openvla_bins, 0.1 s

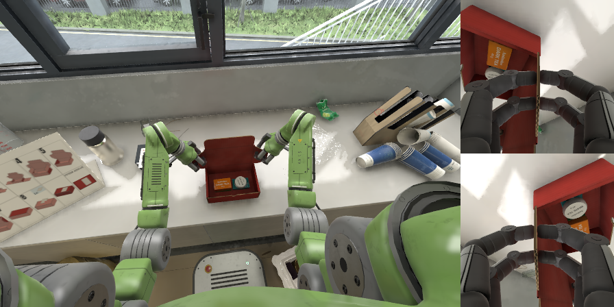R 127 6 783, -40 40 83, -31 79 -53, 0, tips 18 -8 130, 18 6 130, -18 6 130, -18 -8 130. L -130 30 767, 36 32 88, -52 -71 47, 0, tips 20 7 130, 18 -7 130, -18 -7 130, -18 8 130. Base. Head -7 56. Camera 814, 0 -56 -83

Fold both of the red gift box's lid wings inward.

127 129 127 128 140 146 0 128 128 128 128 128 128 128 128 128 128 128 128 129 129 127 128 115 110 0 128 128 128 128 128 128 128 128 128 128 128 128 128 128 128 128 128
